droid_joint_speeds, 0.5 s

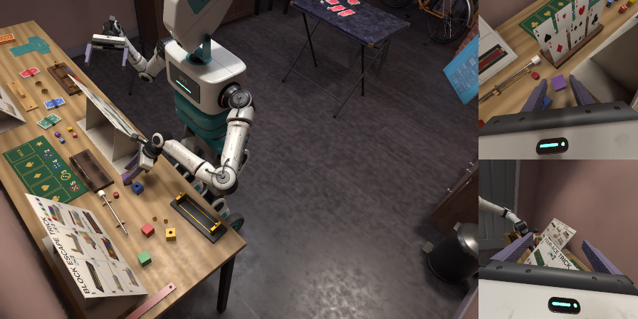R joints 0 37 56 134 -61 83 -29, 339 -266 370, 57 82 -7, 82 -56 13, 128. L joints 66 39 -84 122 -141 67 53, 474 31 57, 51 -36 -78, -58 -81 0, 58. Torso joints 373. Base. Camera 776 916 1192, -48 -44 -76, -74 67 8

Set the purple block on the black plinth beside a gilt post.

[0.00, 0.00, 0.00, 0.00, 0.00, 0.00, 0.00, 0.00, -0.07, -0.04, -0.03, -0.10, -0.08, -0.07, -0.01, 0.55, 0.000, 0.000, 0.000, 0.000]
